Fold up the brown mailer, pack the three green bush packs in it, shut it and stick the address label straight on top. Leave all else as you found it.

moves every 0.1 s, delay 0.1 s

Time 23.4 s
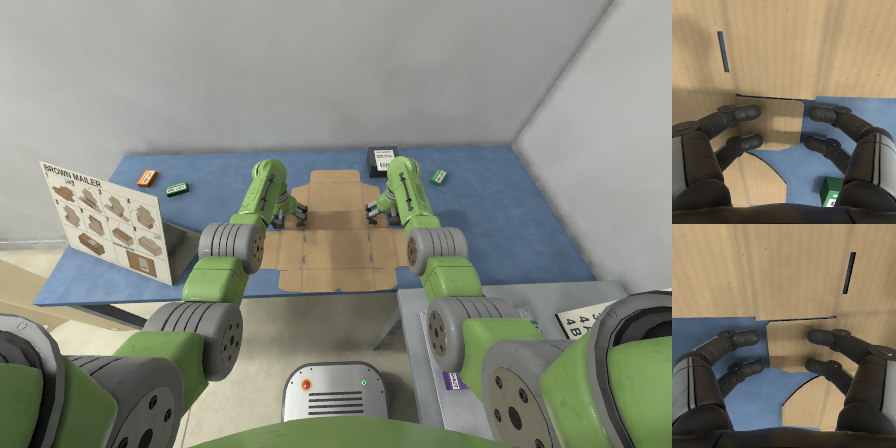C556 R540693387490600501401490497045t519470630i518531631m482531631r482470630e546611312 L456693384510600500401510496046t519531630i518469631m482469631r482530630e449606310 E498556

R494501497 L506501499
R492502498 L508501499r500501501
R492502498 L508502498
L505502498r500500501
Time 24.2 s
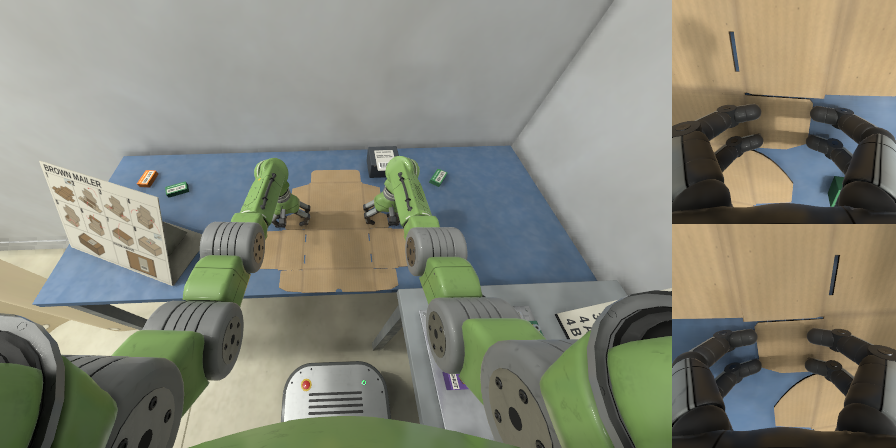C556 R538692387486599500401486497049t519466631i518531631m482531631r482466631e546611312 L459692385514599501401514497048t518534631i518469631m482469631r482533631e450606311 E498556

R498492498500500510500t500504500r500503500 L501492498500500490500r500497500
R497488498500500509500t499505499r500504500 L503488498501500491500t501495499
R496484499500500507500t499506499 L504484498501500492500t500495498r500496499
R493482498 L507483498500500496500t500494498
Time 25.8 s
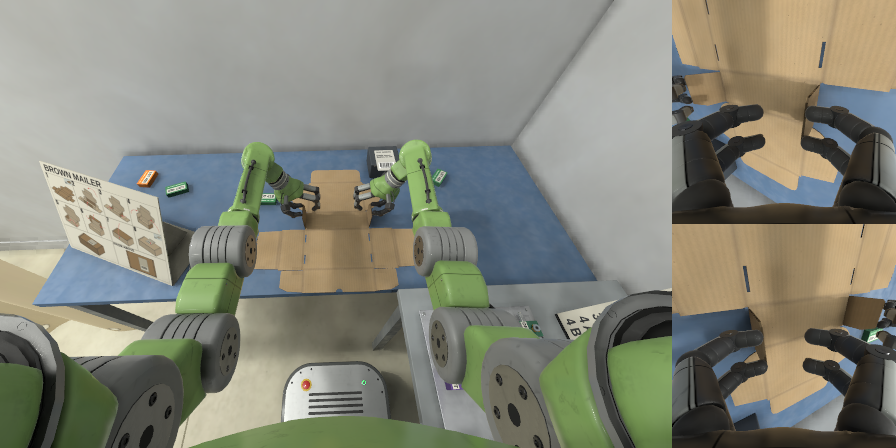C556 R521672386451587499413451498040t519472629i518529630m482529630r482474629e549608310 L475672385550587502413550497041t519528629i518471630m482471630r482527629e447604308 E498556

R483509498500500517500 L517508499500500483500
R484507499500500515500t500498501i500502501m500502501r500497501 L516508499501500485500t500502501i500498501m500498501r500504502
R484508498500500513500r500497500 L515509498501500487500
R487512497500500510500i500501500m500501500 L513512498501500490500r500503502
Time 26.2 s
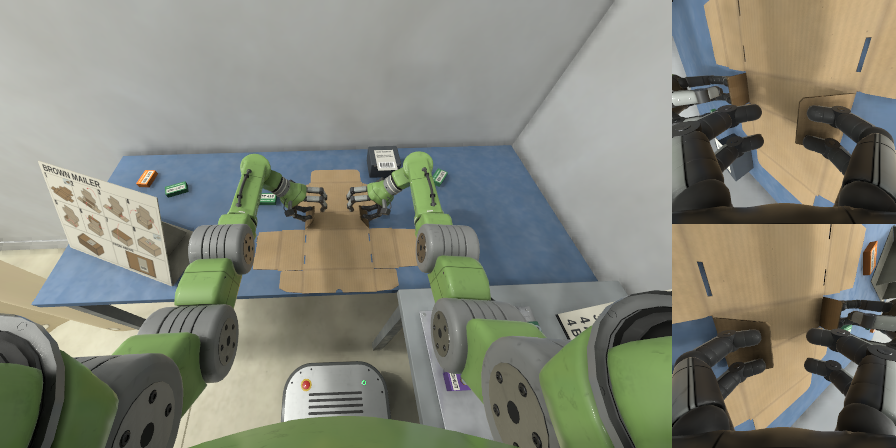C556 R513676385433574498426433498045t519470630i518530631m482530631r482470631e551609311 L483676384567574502426567498045t519531630i518470630m482470630r482530630e445606309 E498556

R491516497501500507500r500497500 L509516498501500494500
R495517498 L505517498r500502500
R498514499500500499500r500500501 L502514498
R499508499r500501500 L501508498500500501500r500500499
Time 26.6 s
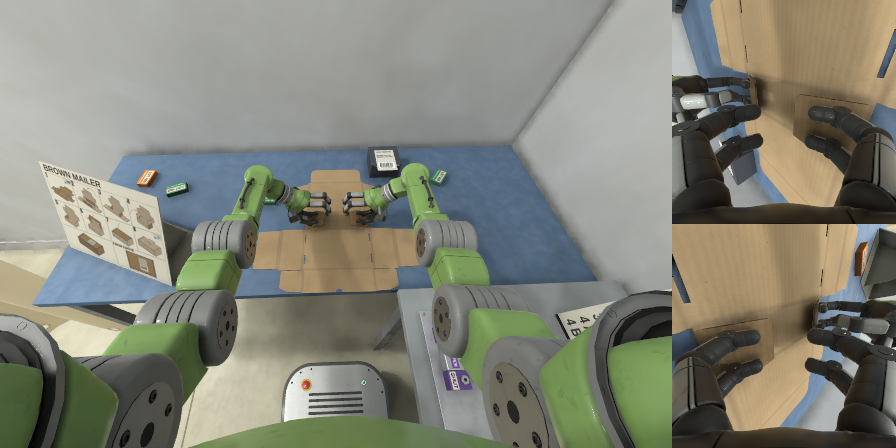C556 R510682385427569498431427498045t519470631i518531630m482531630r482467630e551610314 L486682385573569502431573498046t519531631i518469631m482469631r482532631e444607312 E498556

R502500498500501498500 L497500498500500502500e500502500
R515487498501500493500 L485486498500500507500r500499500
R528472498501500487500t500498500 L472472497500500513500r500499500
R530466495500500483500e502498491 L472466493500500517500e500499482
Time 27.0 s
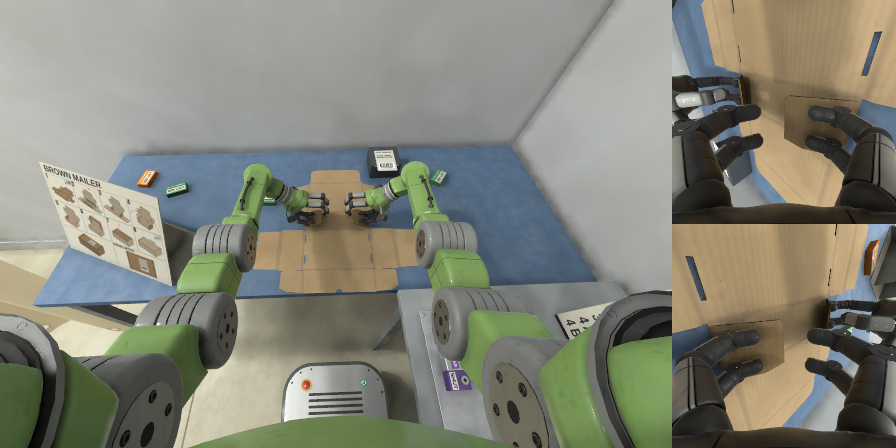C556 R514681385433574498426433498046t519469631i518531630m482531630r482468630e551610313 L482680384567574502426568498046t519531631i518469631m482469631r482532631e444609311 E498556

R525471487499500482500 L480471486499500519500
R520483472498499483500 L494481471499500519500
R517494456495498484500 L505491457499500518500
R515500448493498485500t500501500 L512496447499500517500
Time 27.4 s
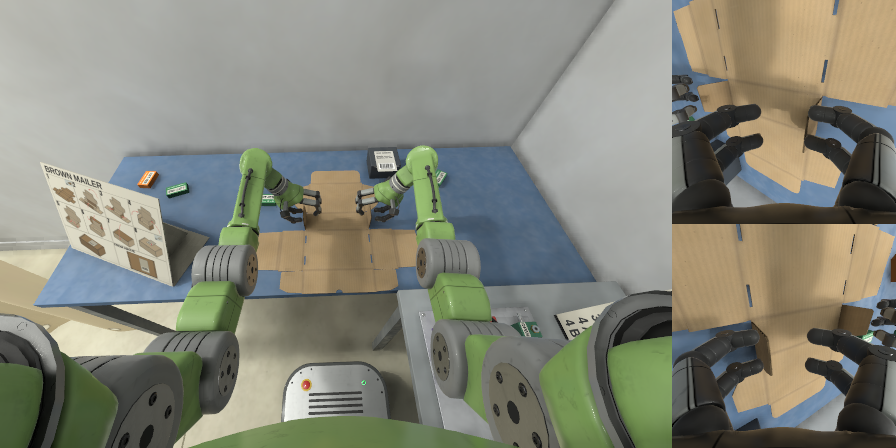C556 R525673378453588497412453499047t519468630i518531630m482531630r482468630e550611304 L476672376546589502411546497046t519531631i518469631m482469631r482531631e447611300 E498556

R514502446493498486500 L514497444499501517500
R514503445493498487500 L514498444499501517500
R513503445493498487500 L514499444499500516500
R513504446493498487500 L514500444499500516500
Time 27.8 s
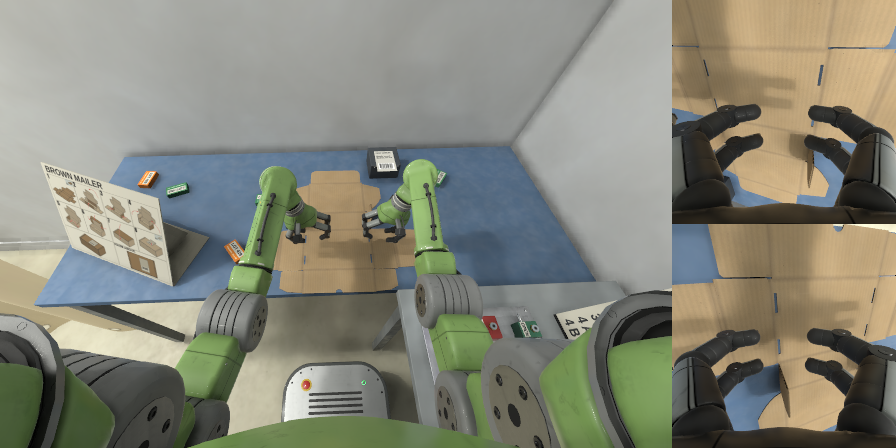C556 R531674356471595489404471500046t519469630i518531630m482531630r482468630e548615288 L480671355524597502403524497046t519531631i518469631m482469631r482531631e453617280 E498556

R514506447493498488500 L515503446498500515500
R515514451498499489500 L516514454498501513500
R515523459504499490500 L517528464499501511500
R513533474510500494500 L517542479
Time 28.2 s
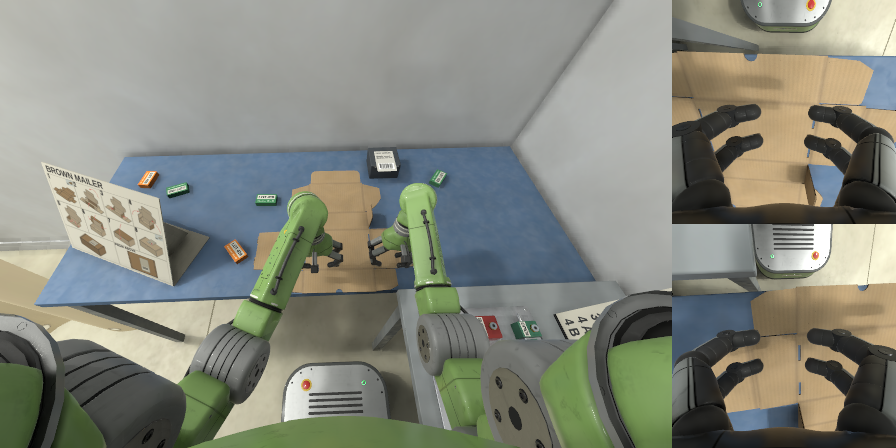C556 R538678336487598485401487499046t519469630i518531630m482531630r482468630e547618271 L486675335504600501400504497046t519531631i518469631m482469631r482531631e455618264 E498556

R511536489514500498500 L514548492499500502500
R507525497511500500500 L508538499
R503509500 L503523500
R500500500 L501514500
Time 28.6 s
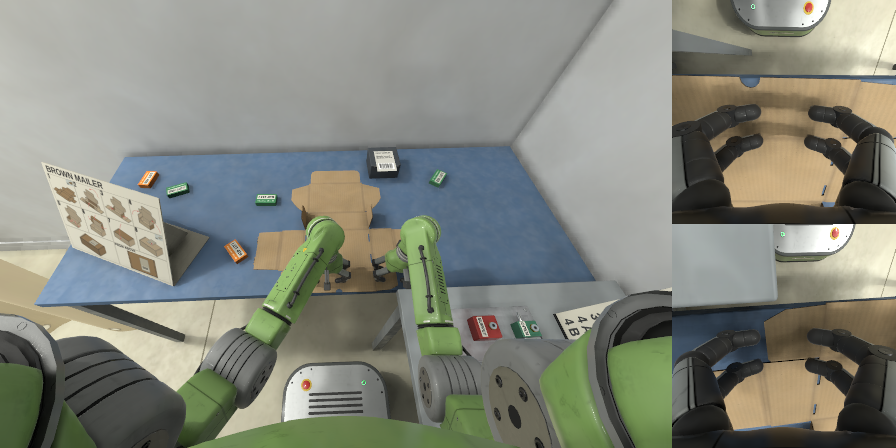C556 R541690332490599500401490498046t519469630i518531630m482531630r482468630e547627256 L491692331500600499400500497046t519531631i518469631m482469631r482531631e456624263 E498556

L500512499
L499509498
Lt500499500i500499501m500499501
hold
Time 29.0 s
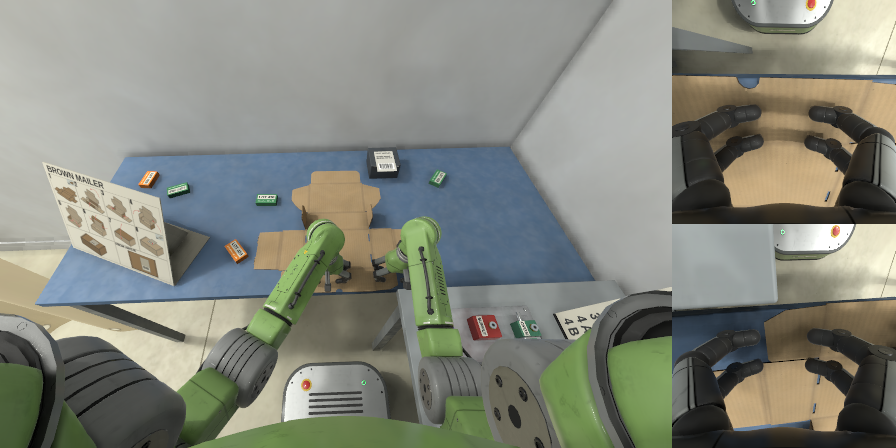C556 R542690333490599500401490498046t519469630i518531630m482531630r482468630e547627256 L491694333500600501400500497046t519532630i518470630m482470630r482531630e457625264 E498556

Lm500498501
Lt500499501i500499502r500500502
Li500498502m500498502
R500500501
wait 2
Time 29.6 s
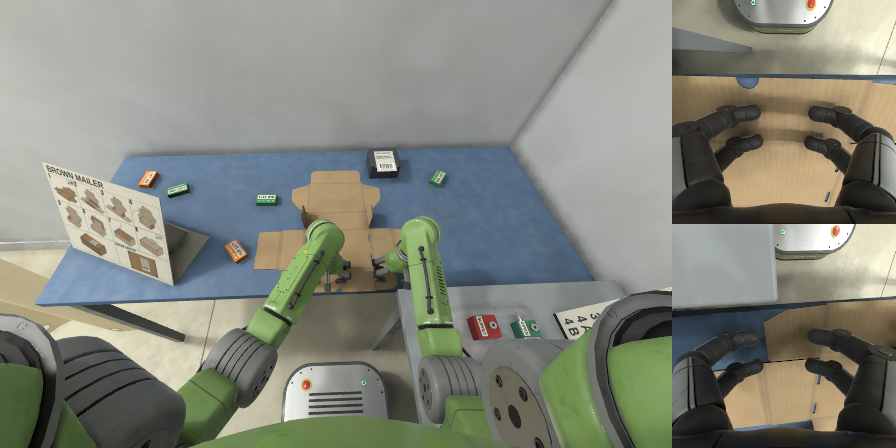C556 R542690333490599500401490498046t519469630i518531630m482531630r482468630e547627256 L491694333500600501400500497046t519531630i518469630m482469630r482531630e457625264 E498556

Lt499500502i500498503r500501503
Lm500498503
R499500501
R500503501 L499509498
R501507501 Lm500497502
R502510500
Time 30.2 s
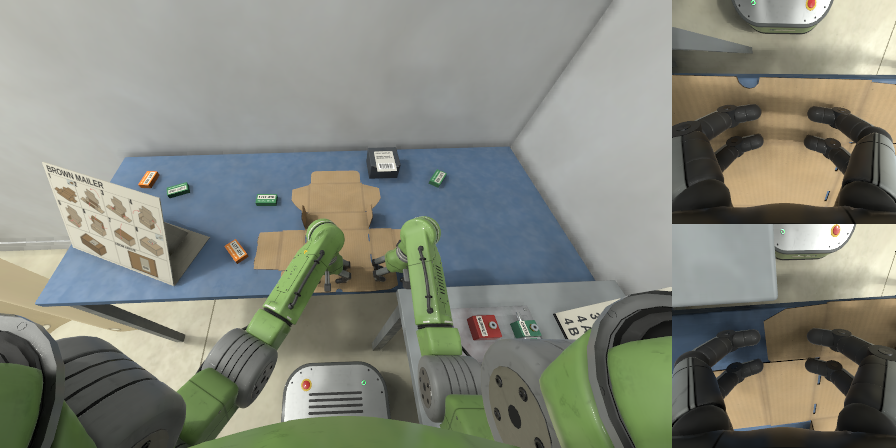C556 R542691333490599500401490498046t519469630i518531630m482531630r482468630e547627256 L491694333500600501400500497045t518531631i518469630m482470630r482531630e457625264 E498556

R502510501
R501508501 Lt500501501
R500504501 Li500497502r500502502
R498502500 Lt501501501i500497502m500496502
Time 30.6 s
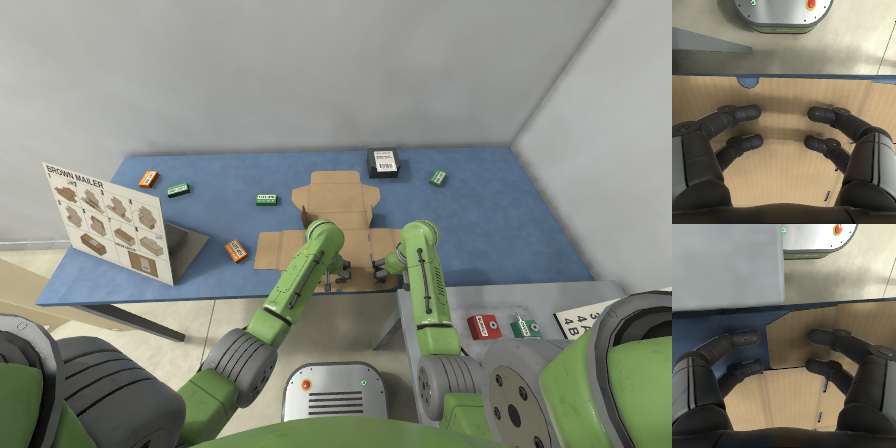C556 R542694333490599500401490498046t519470630i518531630m482531630r482469630e547628257 L491694333500600501400500497045t518531631i518469630m482470630r482531630e457625264 E498556

R495502500500499500500t500499501r500500501 Li500497502
R493502500 Li500497503
R492502500500500500500 Li500496503
R494503500r500500501 Lr500502503
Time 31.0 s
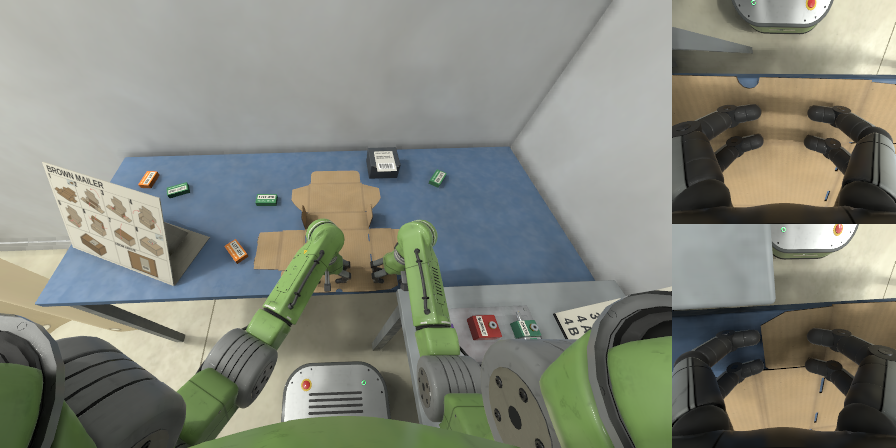C556 R541694333491600500400491497046t519469630i518531630m482531630r482469630e547628257 L491694333500600501400500497045t519531631i518469630m482470630r482531630e457625264 E498556

R496503500
R498502500500500504500 Lm500495502
R498500500500500508500
R499498500499500511500r500501501 Lt500502501
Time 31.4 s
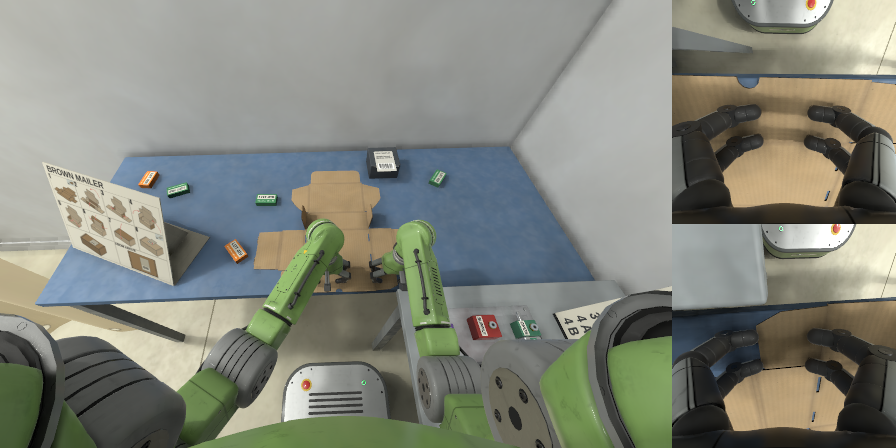C556 R540694333488599500401488497047t519468630i518531630m482531630r482468630e547628257 L491694333500600501400500497045t519531631i518469630m482470630r482531630e457625264 E498556

R499494500499500510500t500502500
R498491500499500509500 Li500495503
R497487500498500508500r500502500 Lr500503502
R495485500498500506500t499504499 Lm500495502
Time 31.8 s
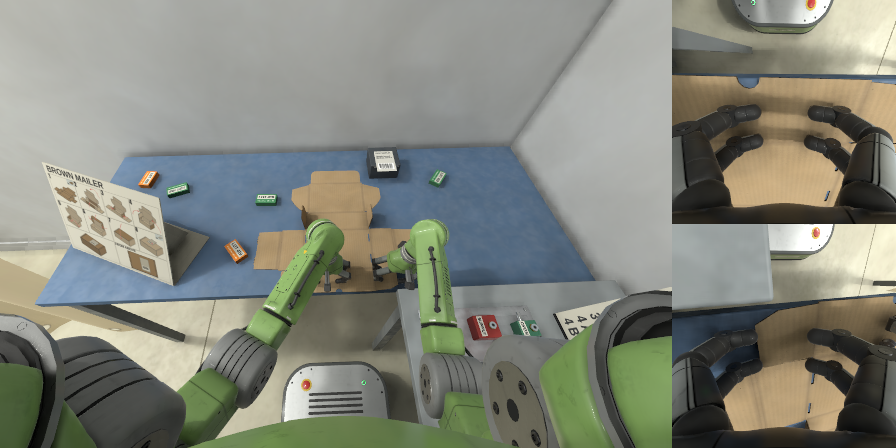C556 R539691333475597499403475498049t519466631i518531630m482531630r482467632e547628257 L491694333500600501400500497045t519531631i518469630m482469630r482531630e456625264 E498556

R492484500500500502500r500503499
R488483500502500499500t500505499 Lr500503503
R485483500501500498500t500506499r500504499 Li500494503
R481483500499500500500t500506499 Lm500494503
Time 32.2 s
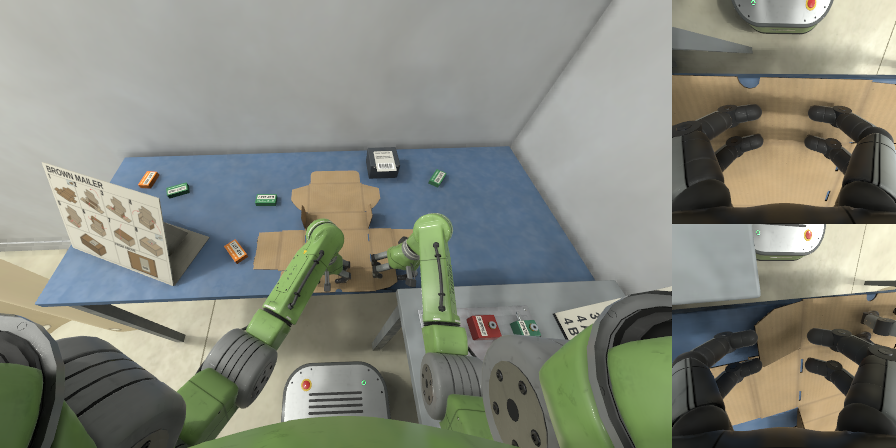C556 R537684333474597500403474497049t518466631i518531630m482531630r482467631e547625257 L491694333500600501400500497045t519531631i518470630m482469630r482531630e456625264 E498556

R479485500497500503500t500506499r500505499
R479489501494500506500 Lt499501501
R482492501489501510500 Li500493504
R485494502485501512500 Li500493503
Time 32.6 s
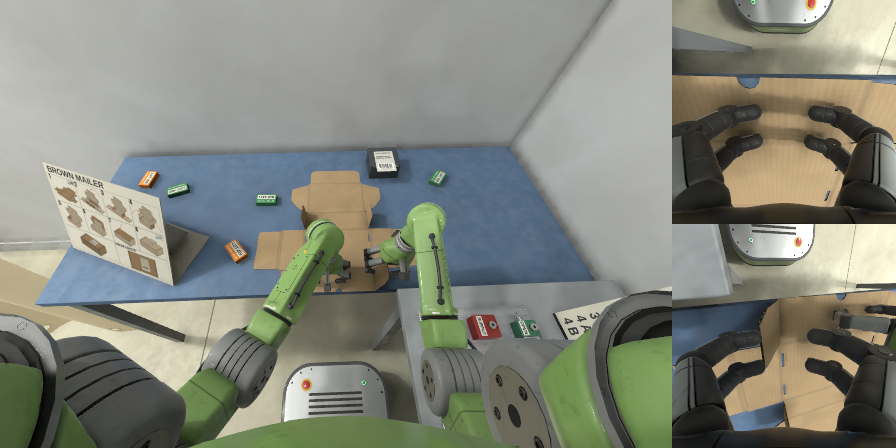C556 R530677333471595495404471499044t518471630i518531630m482531630r482472628e547622259 L491694333500600501400500497046t518531631i518470630m482469631r482531631e457625264 E498556

R488495502484501512500t501499500r500499503 Lm500495502
R486497502487501513500t500497500r500497504
R482501501492503516500r500495504 Li500493503
R480504501497504518500r500492505
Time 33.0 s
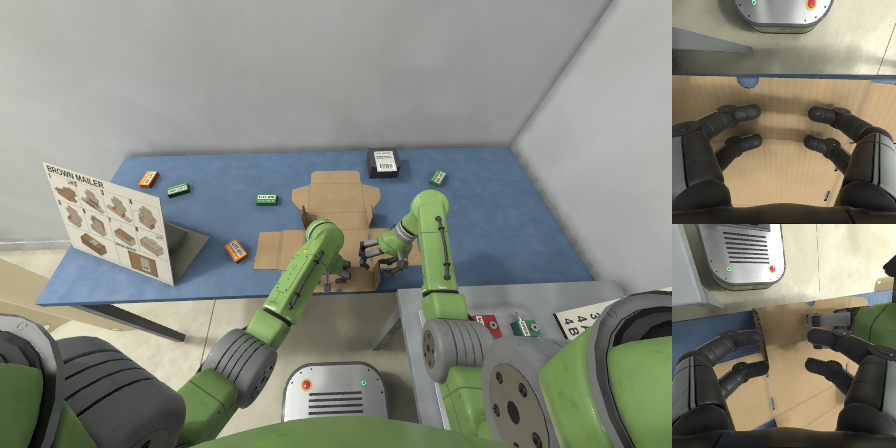C556 R524673333455587479411455508044t518471630i518531630m482531630r482476627e548617269 L491694333501600501400501497046t518531631i518469631m482468631r482530631e457625264 E498556

R481508500499504517500t500499501r500490506
R483508501499503515500r500494502 Lt501502501r500504503
R484509500499503514500 Lm500496502
R486512501500503511500 Lr500505502
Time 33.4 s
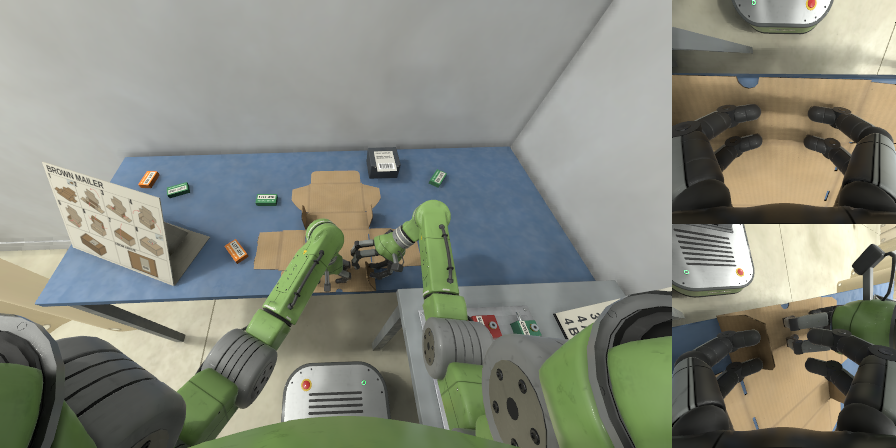C556 R516676333435574480424437514046t518469631i518531630m482531630r482467632e549619270 L491694333501600501400501497046t518531631i518469631m482468631r482530631e457625264 E498556

R489516500500502508500 Li500493503
R492519501r500500499
R496520501r500501499
R499516500500500499500r500501499
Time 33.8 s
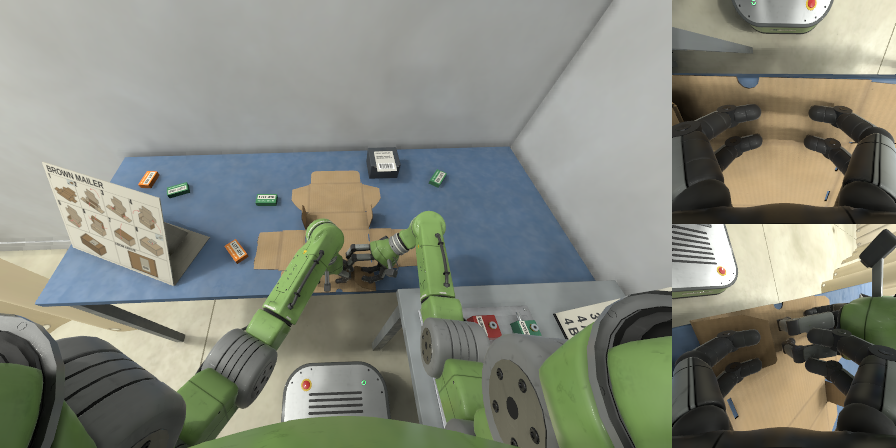C556 R512682333428567481431430515046t518469631i518531630m482531630r482467632e549622271 L491694333501600501400501498047t519532631i518469630m482468631r482531630e457625264 E498556

Rr500501500 Lt500501502
Rm500501502 Li500492503m500496502r500505503
Rm500501503r500497501 Lt500500502
R506496499499499496500m500501504 L497502504
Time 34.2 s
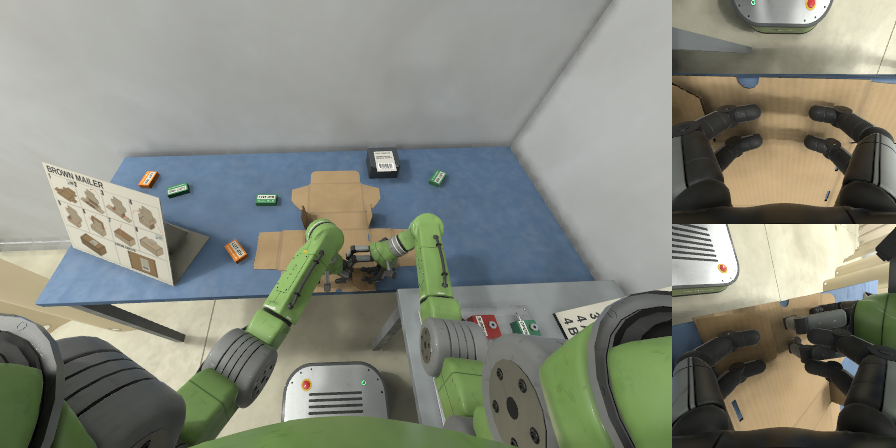C556 R512684334429568482430430515046t518469631i518531630m482530628r482471630e549624271 L491694333500600501400500498047t519532631i518469630m482468631r482531630e457625264 E498556

R520481499499498491500m500502504r500496501 L493488514
R529469501500496486500 L487483529
R529468502501495483500m500500499 L482486542t500499499i500502499m500502499r500499499e505494532
R529477507503495482500r500501500 L479497547t500499498i500506498m500504498r500497498e505496538
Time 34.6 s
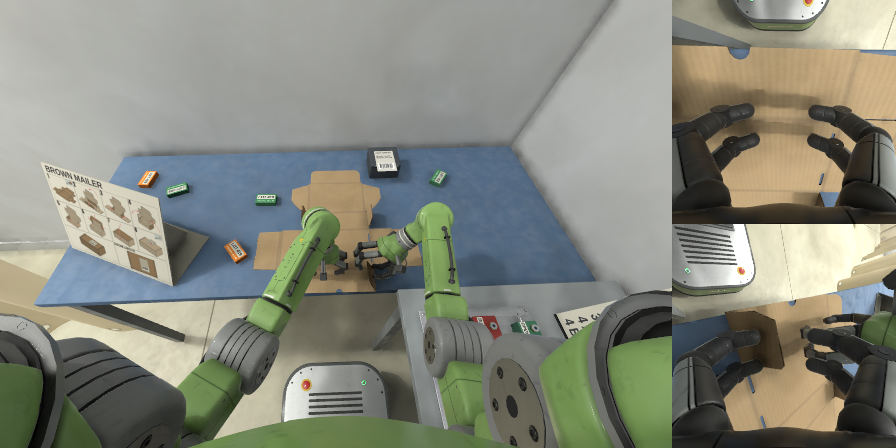C556 R521676333439577480420441513046t518469631i518531630m482532632r482468631e549619269 L487690340500600499400500497054t519532633i518462633m482465632r482535633e457623267 E498556

R533489516505497482500m500499499 L479503548i500507498r500496498
R538499525506497483500 L484507537
R540505530507497484500 L492511518i500502499
R541507531508498484500 L498514503
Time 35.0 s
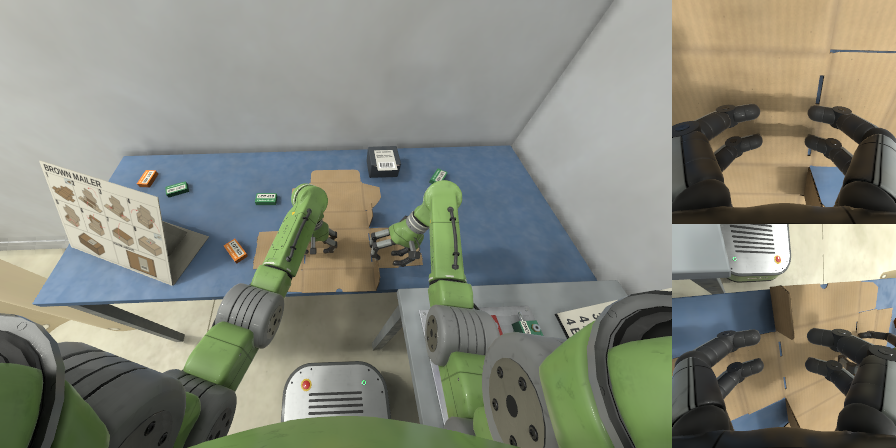C556 R536672341460590484408461505046t518469631i518531630m482531631r482469631e550615273 L480690357500600499400500497047t519531631i518468631m482469630r482532631e459620283 E498556

R542507531510498484500 L500514498
R541508530510498485500 L500511498
R541512530509499485500
R536522526507499487500
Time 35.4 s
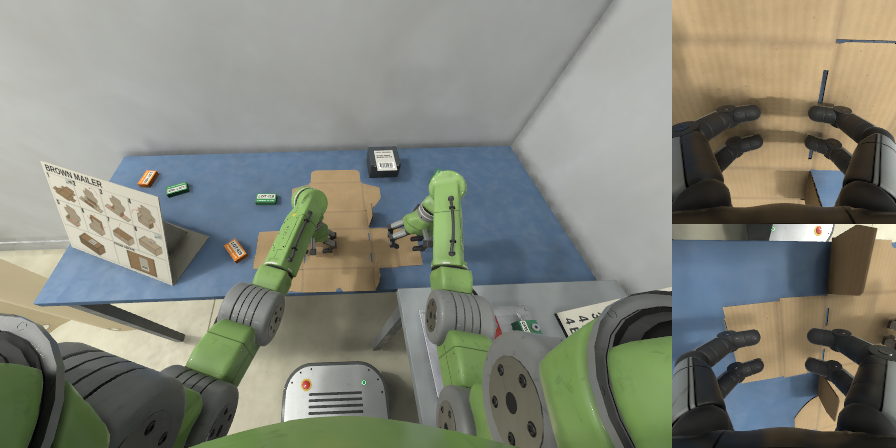C556 R553676355480598494402480499046t518469631i518531630m482531631r482469631e552618282 L480693359500600501400500497046t519531630i518469629m482469630r482531630e459621285 E498556

R530535518505499491500 Lm500499502
R519534508 Li500499502
R509519503 L499510497t499500501
R502505501 Lt499500502i500499503
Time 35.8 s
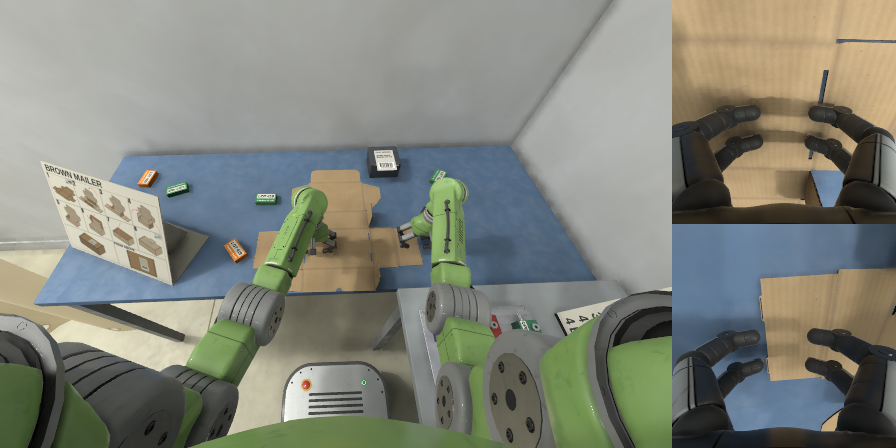C556 R564688361489599498401489497046t518469631i518531630m482531631r482469631e554623286 L480693359500600501400500497046t519531630i518469629m482469629r482532629e459621285 E498556

Lr500499503
R499500500501500499500 Lm500499503
hold
Li500499503
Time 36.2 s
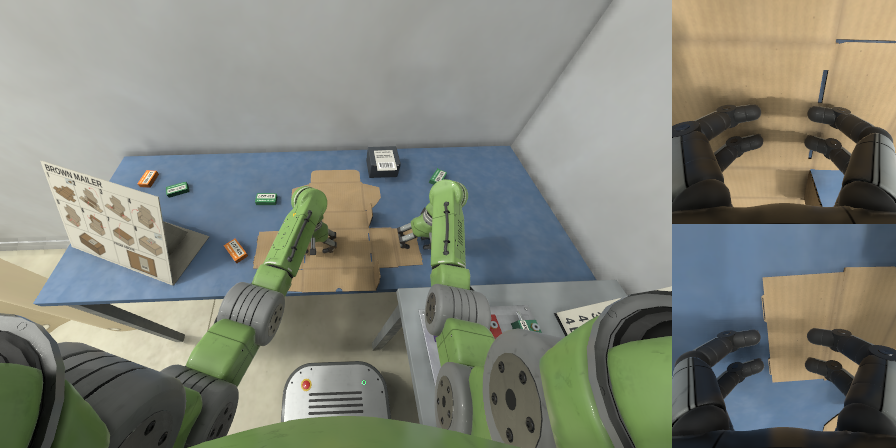C556 R564689361490600500401490497046t518469631i518531630m482531631r482469631e554624286 L480693359500600501400500497045t518531630i518469630m482469630r482531630e459621285 E498556

R500502501 Lm500498502
R500507501 Li500498503
R499510500 Lt501501502
R499511500
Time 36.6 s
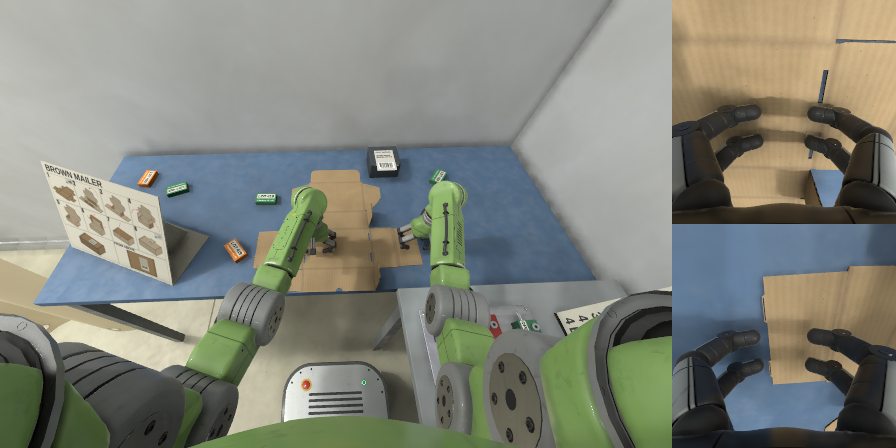C556 R564690361490600500401490497046t518469631i518531630m482531631r482469631e554624286 L480693359500600501400500497045t518531631i518469630m482470630r482531630e459621285 E498556

R499509500
Lt500501501m500497502
R497502500 L500512497499499500500r500500502
R494502500 Lt500502501i500497503
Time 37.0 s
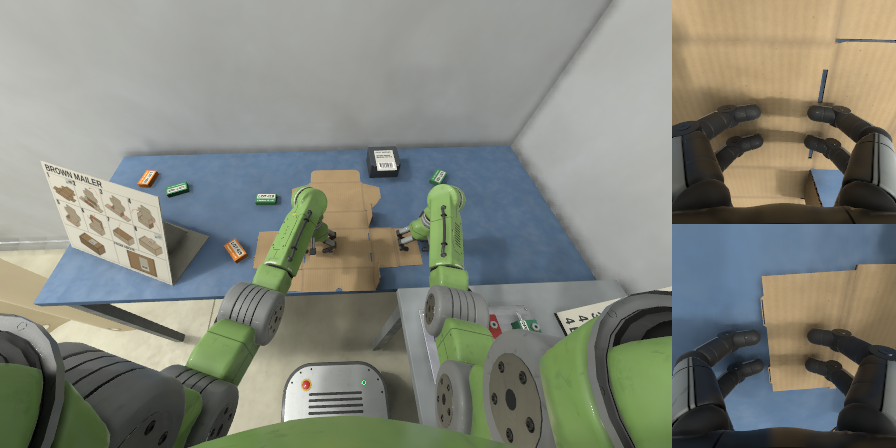C556 R564693361490600500401491497046t518469631i518531630m482531631r482469631e554625286 L480693359500600501400500497045t519530631i518469630m482469631r482531630e459621285 E498556

R491502500t500499500
R491503500
R492503500r500499500
hold
